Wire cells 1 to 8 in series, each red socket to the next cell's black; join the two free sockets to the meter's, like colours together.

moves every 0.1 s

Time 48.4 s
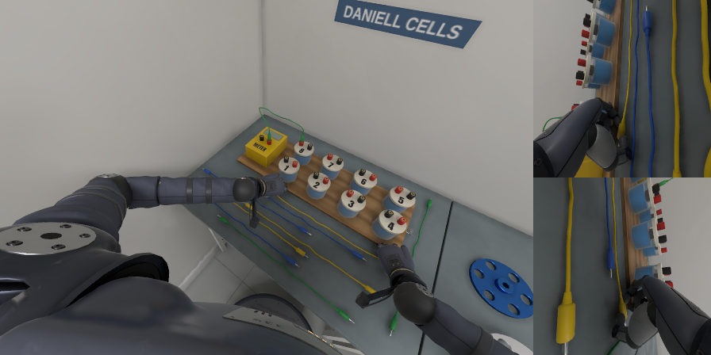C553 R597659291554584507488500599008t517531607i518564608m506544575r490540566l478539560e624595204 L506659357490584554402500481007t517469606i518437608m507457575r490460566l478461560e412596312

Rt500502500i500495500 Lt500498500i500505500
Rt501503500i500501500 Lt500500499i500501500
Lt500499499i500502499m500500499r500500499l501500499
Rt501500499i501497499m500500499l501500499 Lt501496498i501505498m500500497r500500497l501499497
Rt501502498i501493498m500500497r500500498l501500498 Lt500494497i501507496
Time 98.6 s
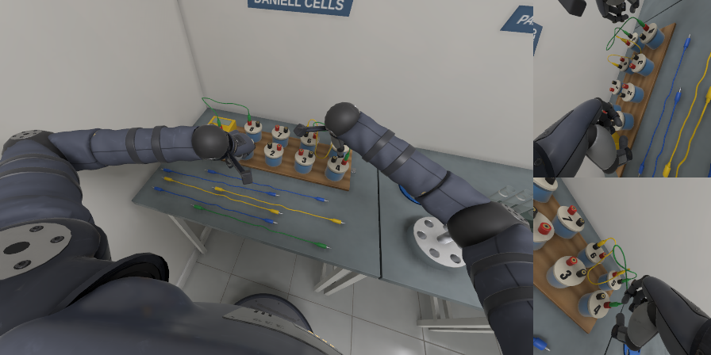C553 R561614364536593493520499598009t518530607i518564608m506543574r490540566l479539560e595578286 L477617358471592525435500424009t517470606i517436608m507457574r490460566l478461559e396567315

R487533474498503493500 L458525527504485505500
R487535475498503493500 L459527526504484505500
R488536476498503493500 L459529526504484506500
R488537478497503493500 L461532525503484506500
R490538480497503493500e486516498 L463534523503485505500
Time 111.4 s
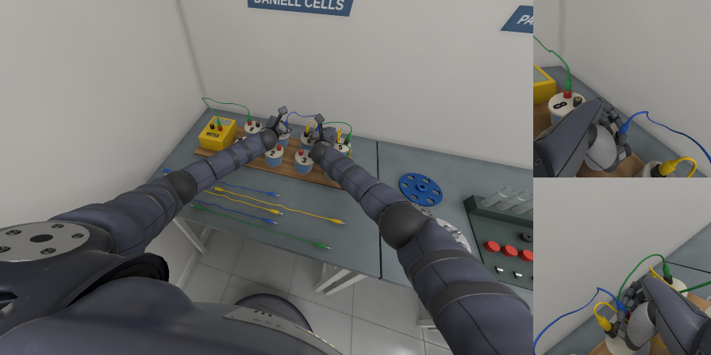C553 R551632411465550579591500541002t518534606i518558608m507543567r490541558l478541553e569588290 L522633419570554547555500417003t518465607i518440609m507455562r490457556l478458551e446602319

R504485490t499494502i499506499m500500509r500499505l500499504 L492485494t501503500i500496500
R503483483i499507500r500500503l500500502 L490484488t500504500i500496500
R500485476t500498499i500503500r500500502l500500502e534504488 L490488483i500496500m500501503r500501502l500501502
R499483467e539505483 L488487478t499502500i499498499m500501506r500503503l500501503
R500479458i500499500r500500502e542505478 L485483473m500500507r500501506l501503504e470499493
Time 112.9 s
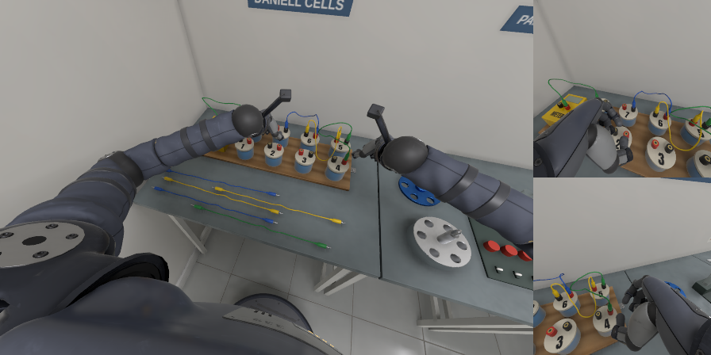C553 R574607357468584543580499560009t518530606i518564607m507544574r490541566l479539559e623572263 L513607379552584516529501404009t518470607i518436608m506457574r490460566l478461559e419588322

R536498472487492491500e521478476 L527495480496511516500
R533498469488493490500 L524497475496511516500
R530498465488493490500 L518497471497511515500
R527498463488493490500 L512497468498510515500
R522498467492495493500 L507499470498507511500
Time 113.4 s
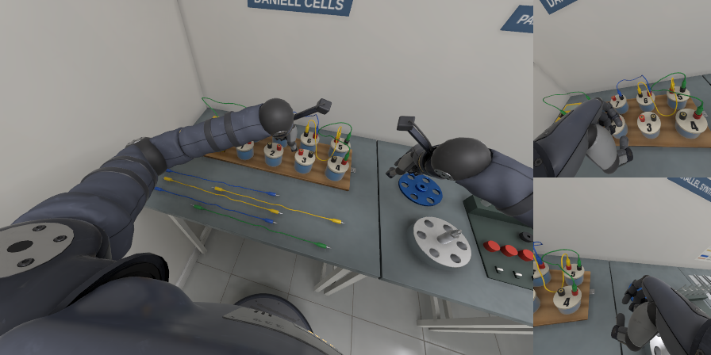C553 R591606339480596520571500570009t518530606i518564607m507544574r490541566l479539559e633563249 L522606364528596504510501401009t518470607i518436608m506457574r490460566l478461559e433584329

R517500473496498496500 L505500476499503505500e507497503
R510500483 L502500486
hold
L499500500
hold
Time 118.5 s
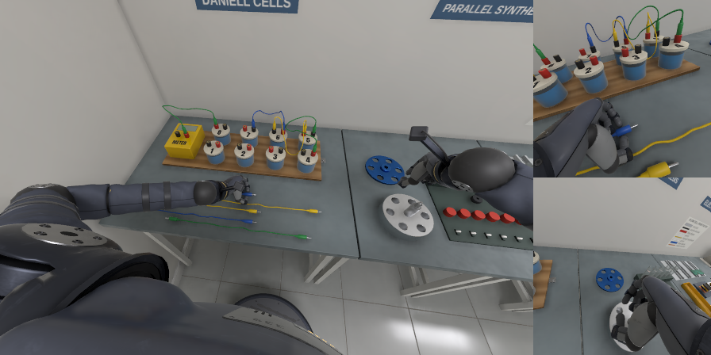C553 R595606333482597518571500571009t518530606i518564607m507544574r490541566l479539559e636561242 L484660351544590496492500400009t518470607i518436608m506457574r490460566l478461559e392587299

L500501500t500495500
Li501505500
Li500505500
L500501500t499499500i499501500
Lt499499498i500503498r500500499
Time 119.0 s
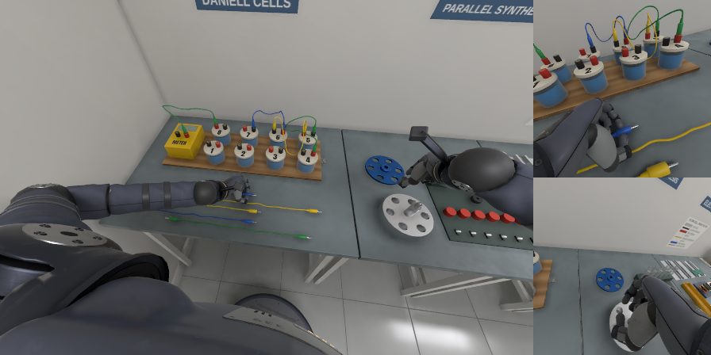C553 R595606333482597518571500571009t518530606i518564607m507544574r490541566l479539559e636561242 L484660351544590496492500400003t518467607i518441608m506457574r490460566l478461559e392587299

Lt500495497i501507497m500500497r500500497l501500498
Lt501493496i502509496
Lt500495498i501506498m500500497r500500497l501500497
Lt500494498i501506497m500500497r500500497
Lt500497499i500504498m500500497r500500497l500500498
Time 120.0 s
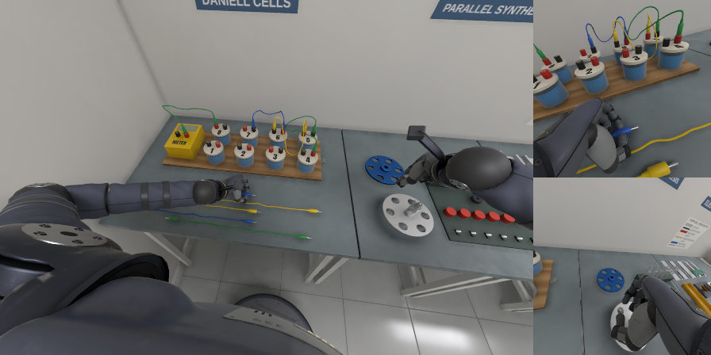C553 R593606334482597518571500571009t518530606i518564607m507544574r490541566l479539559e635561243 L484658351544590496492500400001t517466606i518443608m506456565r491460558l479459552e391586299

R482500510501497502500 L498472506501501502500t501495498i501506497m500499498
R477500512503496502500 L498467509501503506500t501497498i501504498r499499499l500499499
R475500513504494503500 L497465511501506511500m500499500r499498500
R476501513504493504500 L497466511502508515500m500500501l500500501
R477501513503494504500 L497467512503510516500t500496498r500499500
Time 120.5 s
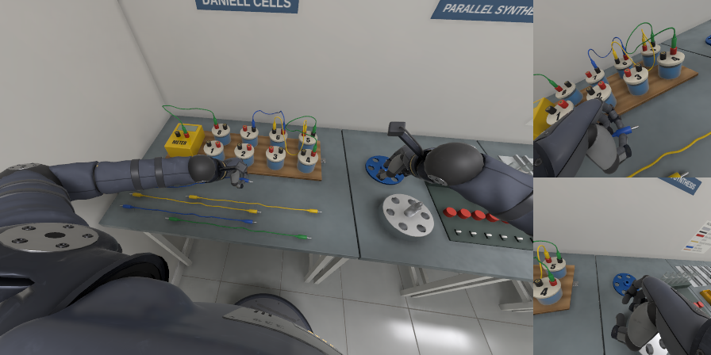C553 R581607340474594521563500577009t518530606i518564607m507544574r490541566l479539559e632564250 L482641356527596495482500402002t518466606i519443608m506455564r490458557l478458552e390577304

R478501512503494504500e494503512 L497469513503510517500t500497499
R477501512503493504500e495501511 L495471516504509517500m500500501
R478501512503494504500 L494473518505509516500
R477501512503494504500 L493475520505510516500r500500501
R478502512503494505500 L493476522506510516500e510490514
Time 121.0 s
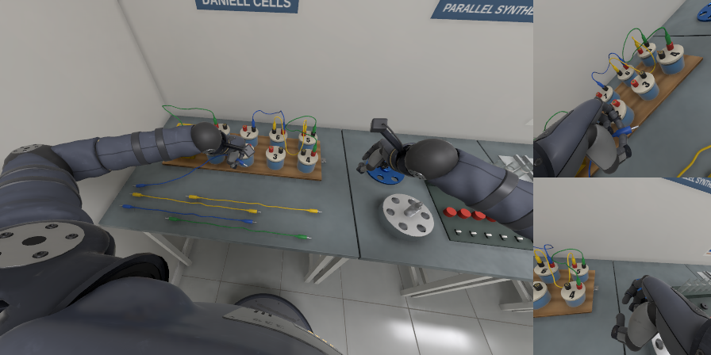C553 R568607347465591522554500584009t518530606i518564607m507544574r490541566l479539559e629567256 L477626365496600501465500406002t518466607i519443608m506456565r490458558l478459552e394572311

R478502512503493505500 L493479524507510516500
R478503512503494504500 L492481526507509516500
R478504512503494504500 L491485527508509515500t500496498
R478505512503494505500 L490488528509509515500
R479507512502494505500 L489491529509509515500r500500499
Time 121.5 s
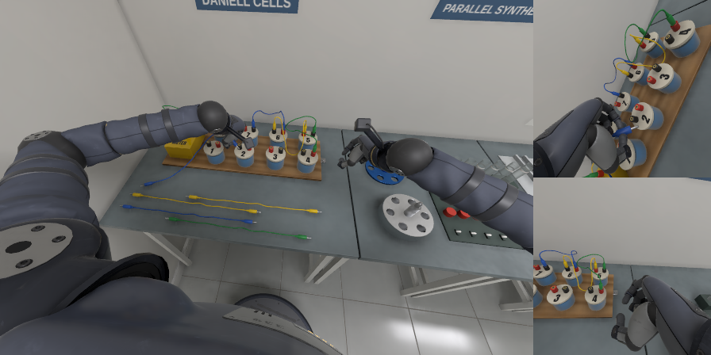C553 R556609353455586522544500590009t518530606i518564607m507544574r490541566l479539559e624571262 L471617380469593518449500414002t517466607i519443608m506456565r490458558l478459552e399569317

R479509511502494504500 L490493530509510514500t501495497i501506497m500500499l501500499
R480511511503493504500e491507509 L490497531510510514500t500495498i500505498
R480513511503493505500 L489499531511509514500t500495497i501506497r500499499l500500499
R481513511502494505500 L489500531511509513500t500494497m500500499
R482514510501494505500 L489501531511510513500t501493497i502507496r500499499
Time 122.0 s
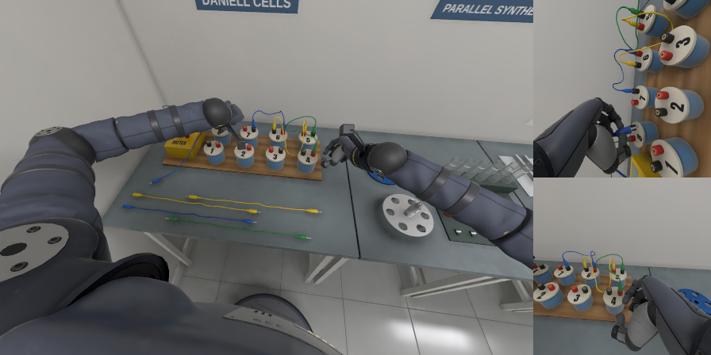C553 R545615359445582519533500595009t518530606i518564607m507544574r490541566l479539559e619576267 L465616398452578541435500424002t517466606i519443608m506456564r490457557l478459551e402569320

R482514509502494505500 L489502530512510512500i502508496
R482515509502494505500 L489503530513510512500t501492496m500499499
R483516510502494505500 L489504530513509512500
R483517510501494505500 L489506530513509511500e503504501
R482518510501495504500 L489510532513509510500e505505502
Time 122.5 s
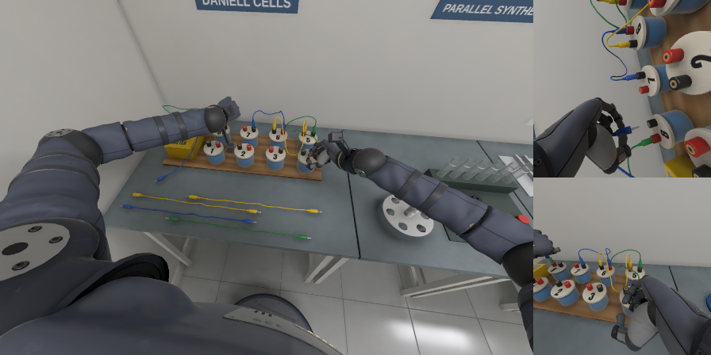C553 R535624364436576514521500598009t518530606i518564607m507544574r490541566l479539559e612581271 L458617416446554565423500437002t517466606i520444608m506455563r490457556l478459551e404571321

R482519510501495504500 L489513532512508508500
R484517508 L492516523507506505500
R488513506 L495516513503503502500
R493506503 L497511505t501493497i500507496
R498502501e498499503 L499504501t501496498i499505497
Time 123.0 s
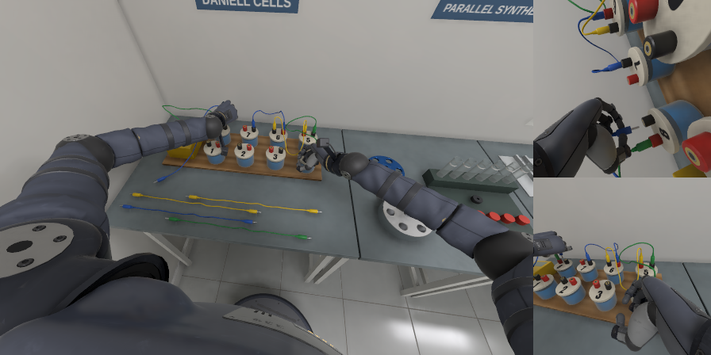C553 R528631367434574512518500598009t518530606i518564607m507544574r490541566l479539559e606585275 L455624425448544573418500442002t517466606i520444608m506455563r490457556l478459551e408575321

Lt501497498i499504498m500501501
L501500500m500501502r500501501l501500501
hold
hold
hold
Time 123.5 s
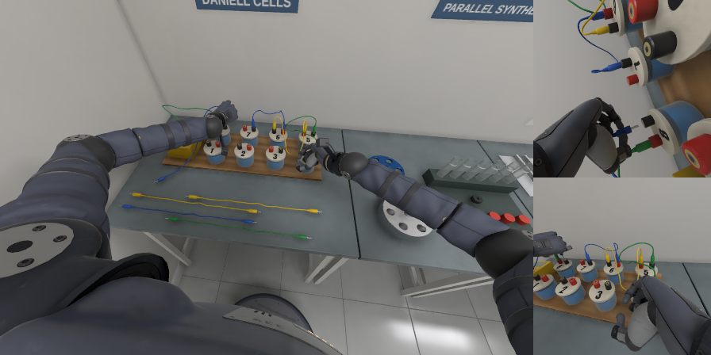C553 R528630368434574512518500598009t518530606i518564607m507544574r490541566l479539559e606584275 L455624425448544573418500442002t518466606i518443608m506456564r490458557l479459552e408575321

L501501500501500500500t500496498i501505497
L501503501
R500500500 L501504501t500495498i501506497m500500499r499499499l500500499
L500503501
L500503500m500499499
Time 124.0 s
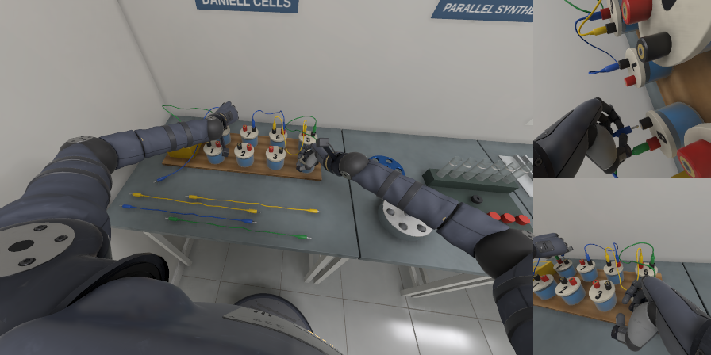C553 R528630368434574512518500598009t518530606i518564607m507544574r490541566l479539559e606584275 L455625426448543574418500442002t518466606i518443608m506456564r490457557l478459551e409576321

L500503500
L500503500
L500503500
hold
L500502499
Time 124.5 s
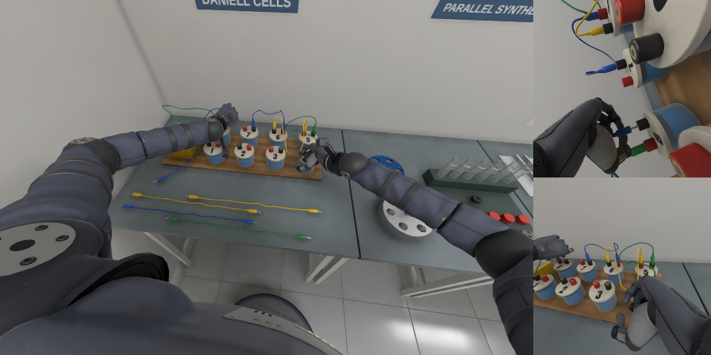C553 R528630368434574512518500598009t518530606i518564607m507544574r490541566l479539559e606584275 L455627426448543574418500442002t518466606i518443608m506455563r490457557l478459551e409577321

hold
hold
hold
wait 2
Lt500493496i502508495
L500501499t500490495i502510494
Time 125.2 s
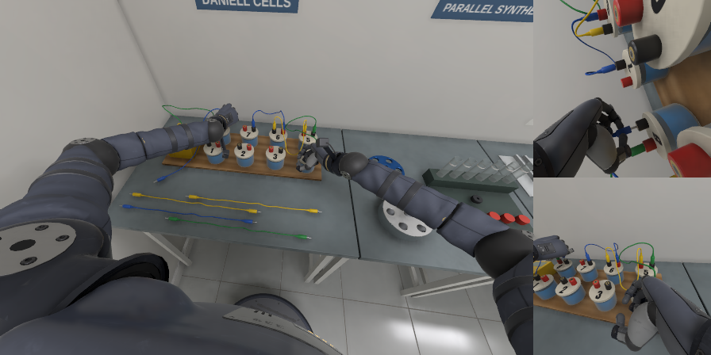C553 R528630368434574512518500598009t518530606i518564607m507544574r490541566l479539559e606584275 L455627426448543574418500442002t518466606i519443608m506455563r490457557l478459551e409577321

L500503498r500500499
L499505499i502510495
L499507499500500501500t501489495i502511494
L498510499t502487494i503513493
L497512499t502485493i503515491
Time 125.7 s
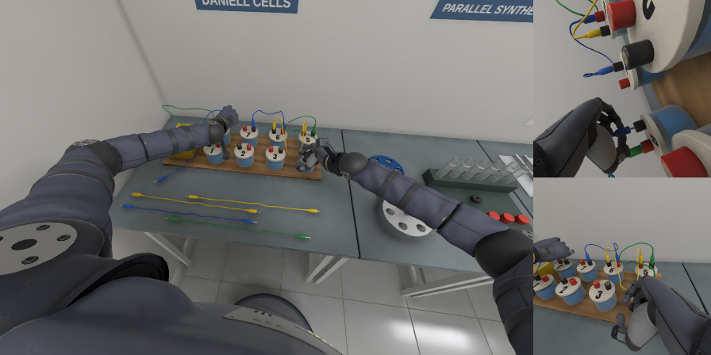C553 R528630368434574512518500598009t518530606i518564607m507544574r490541566l479539559e606584276 L455629425448543574418500442001t517465606i518443608m506455563r490457556l478459551e409579321

L497512500t503484491i504517489
L496514499t504482489i504519487
L496516499t505480488i505521485
hold
Li505521486
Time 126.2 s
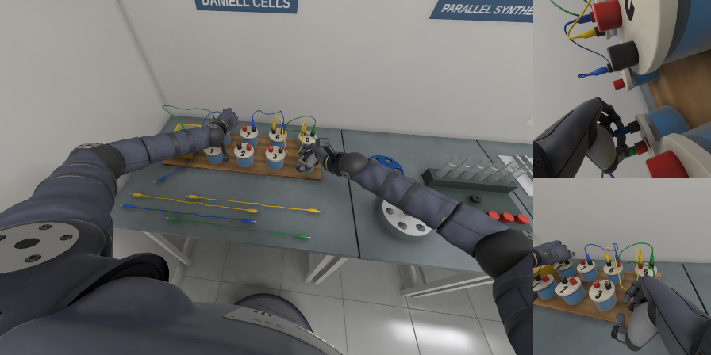C552 R528630368434574512518500598009t518530606i518564607m507544574r490541566l479539559e605584276 L455631426448542574419501442000t516464605i518443608m506455563r490457556l478459551e410580322

L498508499
L499506499
L499504500
L499502500
L499502499
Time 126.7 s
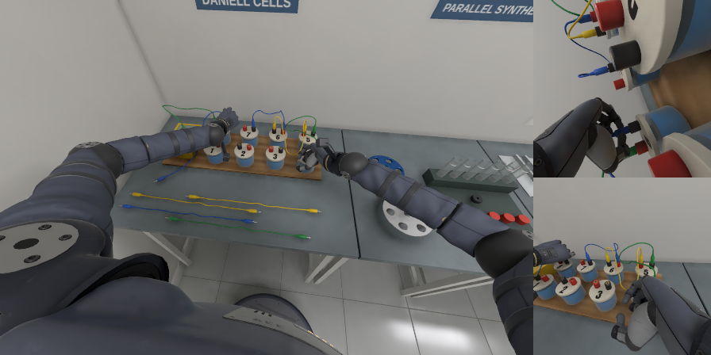C553 R528630368434574512518500598009t518530606i518564607m507544574r490541566l479539559e606584276 L455631425448543574418500442000t516464606i518443608m506455563r490457556l478459551e410580321

L499502499
hold
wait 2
L499500499500500500500t503484491i504517489m500500499l500499500
L499497499t502489494i503512493
L499497499t501496498i501504498m501500500l501500500
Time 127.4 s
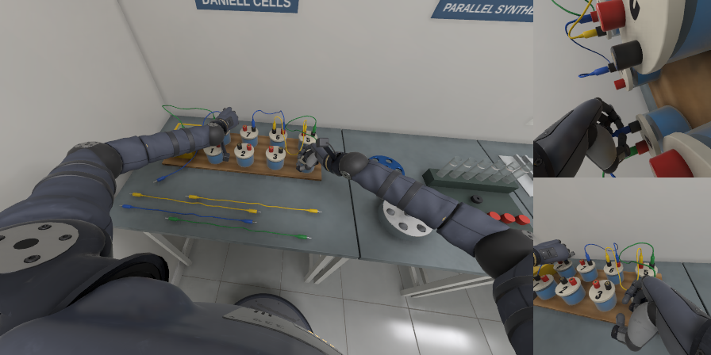C553 R528630368434574512518500598009t518530606i518564607m507544574r490541566l479539559e606584275 L455630425448543574418500442001t517465606i518443608m506455562r490457556l478458551e410579321

L500496499t500501500i500499500m500500501l500501500
L503490495t500502500i500498500
L505484489t499503501i499498500
R500497499 L503485482t499504500i499497499e488489496
R500495500 L499488475t500503500i500495500m500501505r500502504l501501504
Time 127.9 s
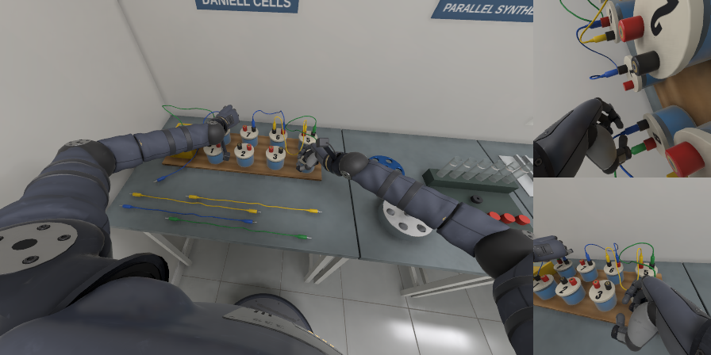C553 R528630368434574512518500598009t518530606i518564607m507544574r490541566l479539559e606584275 L456626421448543574418500442006t517469607i518440608m506455563r490457556l478459551e406577320

R500493500 L495486466499497500500i500496499m500500506r500501504l501501503
R500492499 L492483458498494499500m500500506r500502507l501501506
R500490499 L492482457497489498500m500501505
R500490500 L492483459496485497500m500501504r500499503l500500503
R500492501 L491485461496483496500m500501503r500500502l500500502
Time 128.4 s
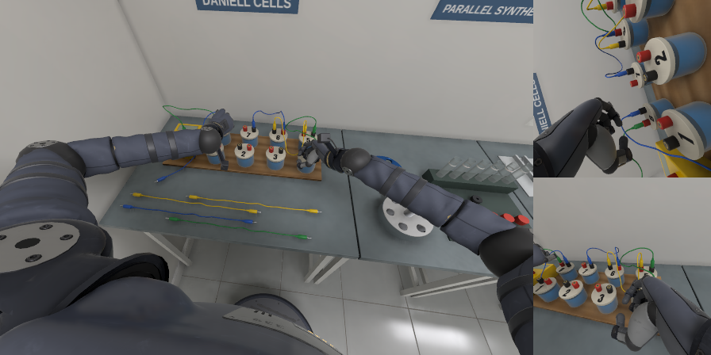C553 R528626368434574512518500598009t518530606i518564607m507544574r490541566l479539559e607582276 L453617400439547564427500431009t517470606i518436608m506456572r490459564l478460558e397573314

R501493501 L489486463496482495500m500500502r500500502
R500492500 L488487464496481495500e497495500
R500491499 L486486464496481495500
R500492499 L484487465496481495500l501501501
R501492500 L482489466496482495500
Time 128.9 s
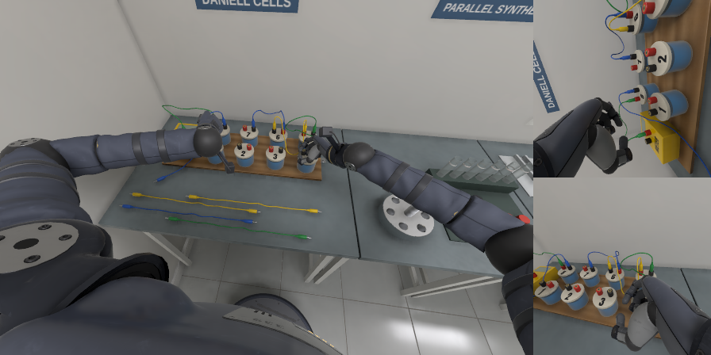C553 R528621368434574512518500598009t518530606i518564607m507544574r490541566l479539559e608580276 L446610379428557538453501411009t517470606i518436608m506456574r490459565l478461559e394570312

R500493500 L477491468497482495500
R500492500 L473492471498481495500
R499492500 L468496477498481495500
R500492500 L464501484498481494500
R500492500 L462505492499482494500
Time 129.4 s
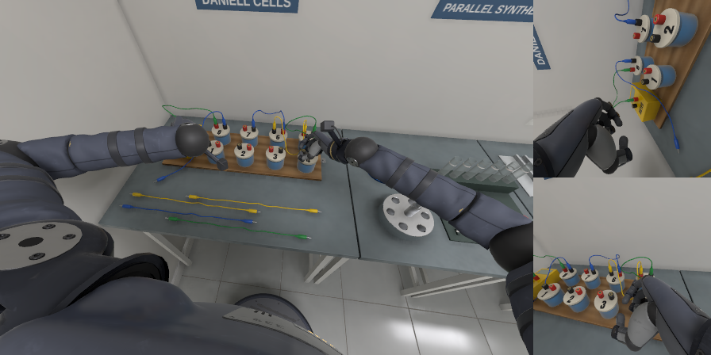C553 R528617368434574512518500598009t518530606i518564607m507544574r490541566l479539559e608578276 L430608364426566512485500401009t517470606i518436608m506456574r490459566l479461560e388565306

R500492500 L461509499499482494500
R500492500 L462513504500482494500
R500492500 L463516507500482494500
R500492500e502493501 L465520507501482494500
R500492500 L468524507501483494500
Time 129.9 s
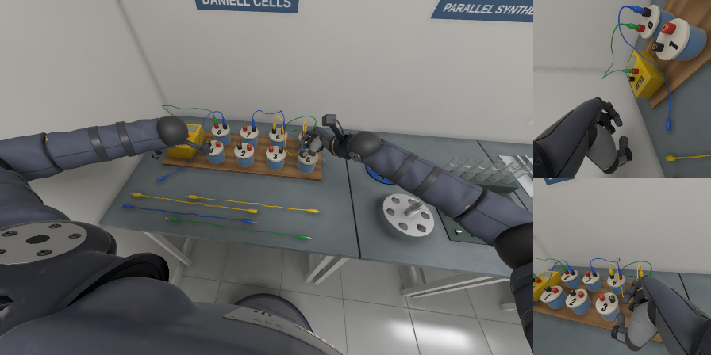C553 R528613368434574512518500598009t518530606i518564607m507544574r490541566l479539559e609576277 L410616365434574488518500402009t517470606i518436608m506456574r490459566l479461560e383561300

R500492500 L471528506501483494500
R500492500 L475531505502483495500
R500492500 L480534504503483495500
R500492500 L484537503503483495500
R500492500 L488540502503484495500e509514508
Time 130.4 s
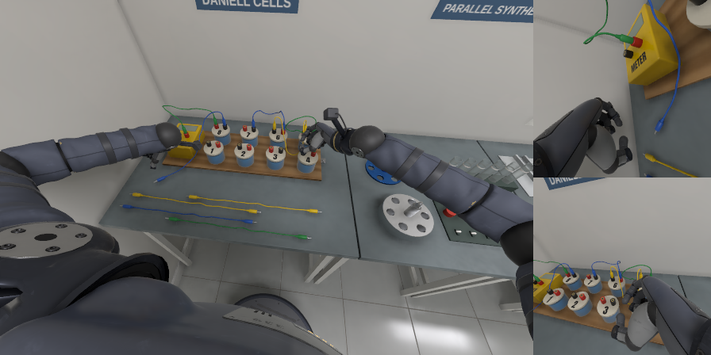C553 R528609368434574512518500598009t518530606i518564607m507544574r490541566l479539559e610574277 L398633367449581471549500413009t517470606i518436608m506456574r490459566l479461560e385566301

R500492500 L492541502503487496500
R500494500 L496534502502492498500
R500495499 L498526500
R500497499 L499514499
L500505499
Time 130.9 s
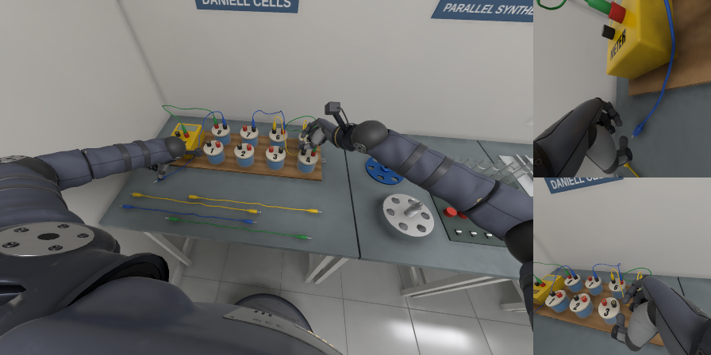C553 R528606367434574512518500598009t518530606i518564607m507544574r490541566l479539559e610572277 L396650367456583467560500420009t517470606i518436608m506456574r490459566l479461560e389573304

R501499500
L500500500
hold
hold
hold
L501507500500500499500
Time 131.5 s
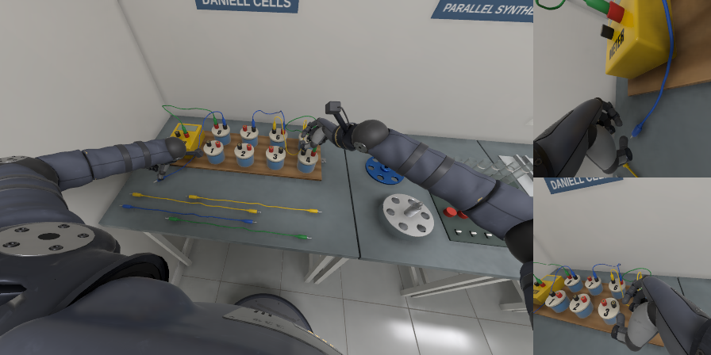C553 R528606368434574512518500598009t518530606i518564607m507544574r490541566l479539559e610572277 L396650367456584467560500420009t517470606i518436608m506456574r490459566l479461560e389573304

L501515500
L501517500
L501515500
L500511500
L500508500
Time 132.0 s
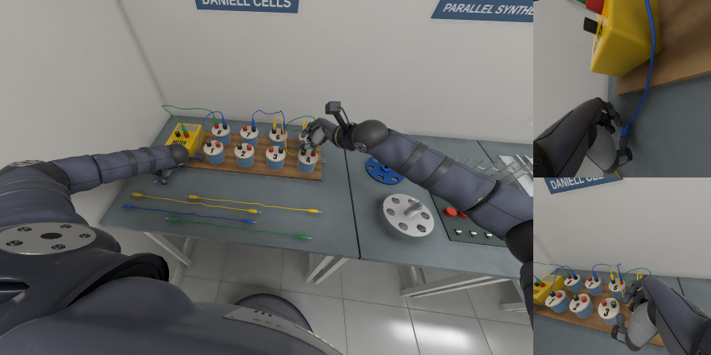C553 R528606368434574512518500598009t518530606i518564607m507544574r490541566l479539559e610572277 L396657367456584467560499420009t517470606i518436608m506456574r490459566l479461560e391577305

L500505500
hold
L501501499
L501501499500501500500t500496500i500504500
L500501500t500495500
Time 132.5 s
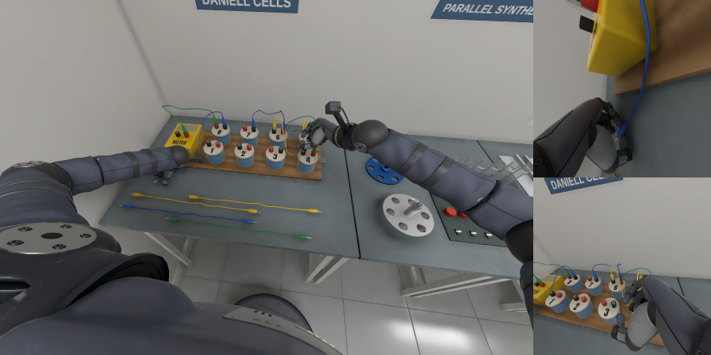C553 R528606368434574512518500598009t518530606i518564607m507544574r490541566l479539559e610572278 L396659367456584468559500419008t517469606i518436607m506456574r490459566l479461560e391577305

Li500504500
Li500504501
Li500504501
Lt501503500i500501500
Lt501500498i501502498m500500499l500500499
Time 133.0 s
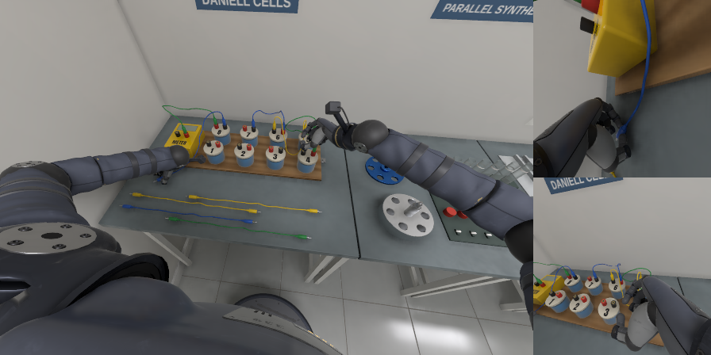C553 R528606368434574512518500598009t518530606i518564607m507544574r490541566l479539559e610572278 L396658367456584468559500419003t517466607i518440608m506456574r490459566l479461560e391577305

Lt501496497i501505497m500500497r500500497l500500497
Lt501493497i501506497l501500497
Lt501495498m500500497r500500497
Lt500494498i501507498m500500497r500500497l501499497
Lm500500497
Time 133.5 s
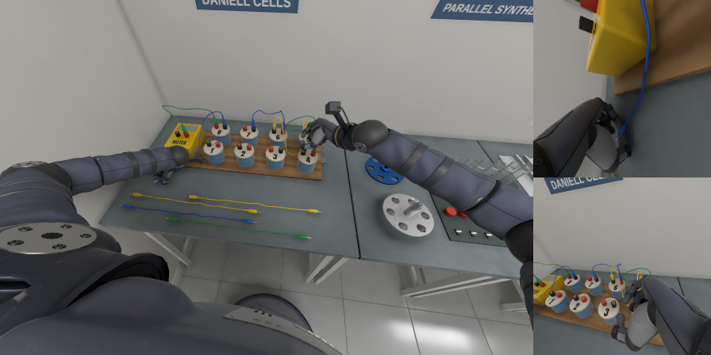C553 R528606368434574512518500598009t518530606i518564607m507544574r490541566l479539559e610572278 L396659367456584468559500419002t518465605i518441607m506456570r490459562l479461556e391577305

Lt500494497m500500497r500500497l500500498
L501500500t501493497m500500497r500499497l500500498
R502500501501500500500 L504494502
R506500502501499500500 L508487505i502508496m500500497r500499497l500499498
R510501504500498500500 L513478509502499498500t500495498i501505497m500500497
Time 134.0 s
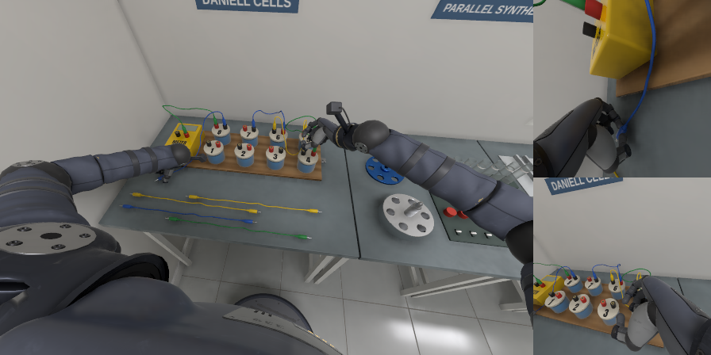C553 R529606368434574512518499598009t518530606i518564607m507544574r490541566l479539559e611572277 L398656368456584468559500419002t518466606i519442608m507456565r490459558l479460553e392577305

R513501505500498501500 L518472511503498496500t500497499i500503498m500499498r500499498l500499499
R515500505500497501500 L521469513506498492500m500499500r500499500l500499500
R516500505500496501500 L522469514509497487500
R515501506501496501500e504494498 L523470515511496485500m500500501
R514502506501496501500 L523471515512495485500
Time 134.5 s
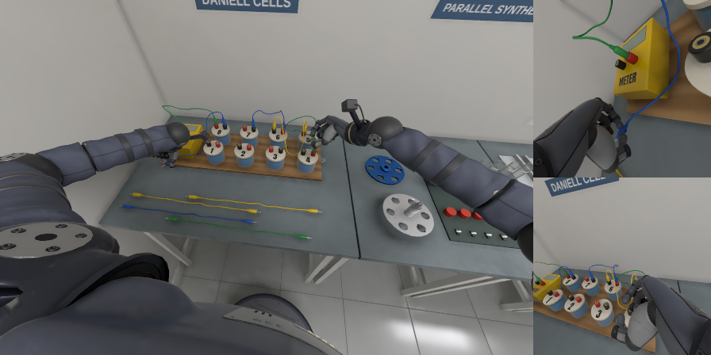C553 R537606371432573508512499599009t518530606i518564607m507544574r490541566l479539559e613570276 L410641376473594478563500422002t517466606i518442608m507455564r490458557l478459552e390572306

R514502506500496502500 L525474515512495485500
R515503505500496502500 L526476516512496485500e497492500
R514504505500496501500 L526477517512496486500e499493502
R513506505500497501500 L527478517513496486500
R511508505500496501500 L529480517513496486500
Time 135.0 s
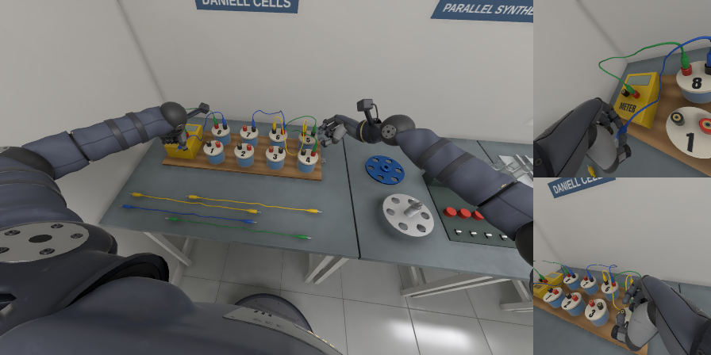C553 R544608374429571503504500600009t518530606i518564607m507544574r490541566l479539559e612572276 L424628385500600500569500427002t517466606i518442608m507455564r490458557l478459552e389569306

R511510504500496501500 L529483518513496486500
R510511504500496501500 L530485519513496486500
R509512503500496501500 L531488519514496487500
R508513503500496501500 L532491520514496487500
R508513503500497501500 L532494520514496487500
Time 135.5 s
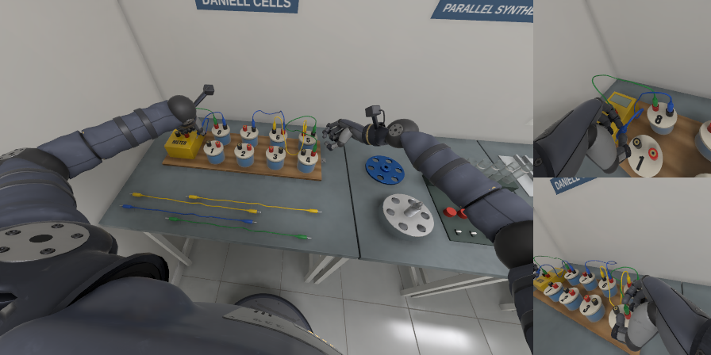C553 R549614376428569498497500600009t518530606i518564607m507544574r490541566l479539559e609578276 L442621397524594525574499433002t517466606i518442608m507455564r490458557l478459552e393573309

R507513503500497501500 L533496520514495487500
R508513503500496501500 L533499520515496488500
R508513503500496501500 L533501521515496488500
R507514503500496501500 L533501521515496488500i501504498m500500501r500500501l501500501e521519508
R506514503500496501500 L533502520515496488500e523520507
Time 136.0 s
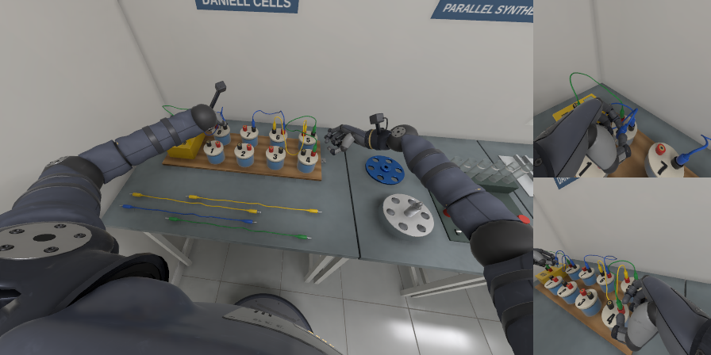C553 R553621377427568493490500599009t518530606i518564607m507544574r490541566l479539559e603582278 L460619409540576551579499439002t517466606i518442608m507455565r490458557l478459552e402583313

R506514502500496501500 L533504520515496489500t501496499i501505498m500500499e526522506
R506514502500497501500 L534507520514496490500t501497499i501504498m500500499r499500499l500500499e532524507
R507514502500498501500 L533509520513496491500t501496498i501505497e535523507
R506512502 L526512515508498494500t500495498m500500499
R504509501 L516513509503499498500t500494498i501506497r500499499
